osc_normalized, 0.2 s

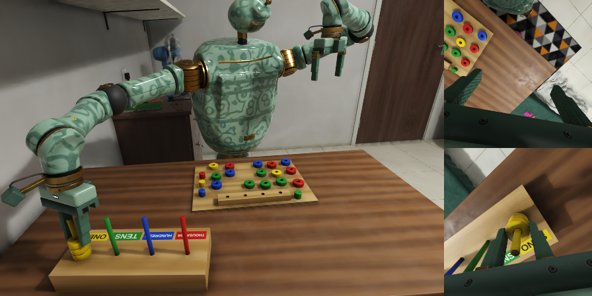R 484 -680 100, 10 -9 -99, -79 -61 -2, 35. L 381 167 326, 0 0 -100, 0 100 0, 110. Camera 996 -588 477, -81 42 -42, 48 87 -5

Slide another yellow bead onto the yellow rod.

[0.000, 0.000, 0.003, -0.003, -0.001, 0.000, 0.99, 0.000, 0.000, 0.000, 0.000, 0.000, 0.000, -1.00]
